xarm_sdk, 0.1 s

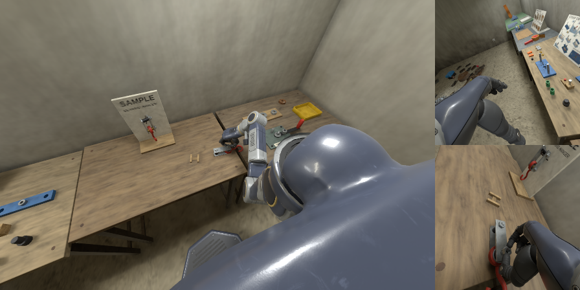R 450 -383 869, 0 0 -100, 76 65 0, 5, tips 18 32 107, 18 60 108, 7 45 64, -10 42 58, -22 41 52. L 341 479 1231, 25 8 -97, -3 -100 -9, 96, tips 15 12 123, 21 -106 124, 4 -106 125, -13 -107 122, -28 -104 102. Base. Head -36 53. Camera 92 -44 1524, 49 -36 -80, -59 -81 0
right.set_servo_cartesian([449.5, -382.7, 869.2, 179.9, 0.0, 130.2])
right.set_gripper_position(47)
right.move_thumb(17.6, 32.1, 106.5)
right.move_index(18.3, 60.0, 108.1)
right.move_middle(6.5, 44.9, 64.0)
right.move_ring(-10.4, 41.5, 58.1)
right.move_little(-21.6, 41.1, 52.4)
left.set_servo_cartesian([341.4, 479.2, 1230.7, -174.8, -14.2, -2.8])
left.set_gripper_position(850)
left.move_thumb(15.0, 12.0, 123.1)
left.move_index(21.1, -105.7, 124.2)
left.move_middle(4.0, -106.2, 125.3)
left.move_ring(-12.5, -106.9, 121.5)
left.move_little(-28.1, -104.4, 102.2)
base.move(0.0, 0.0, 0.0)
head.move(-36.4, 52.7)

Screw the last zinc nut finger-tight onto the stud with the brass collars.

right.set_servo_cartesian([449.8, -383.2, 864.8, 179.9, 0.0, 130.2])
right.set_gripper_position(0)
right.move_thumb(17.6, 34.7, 105.1)
right.move_index(19.1, 55.6, 106.1)
right.move_middle(6.5, 44.9, 63.9)
right.move_ring(-10.6, 41.7, 58.0)
right.move_little(-21.0, 40.7, 52.5)
left.set_servo_cartesian([341.2, 479.2, 1230.7, -174.7, -14.2, -2.8])
base.move(0.2, 0.0, 0.0)
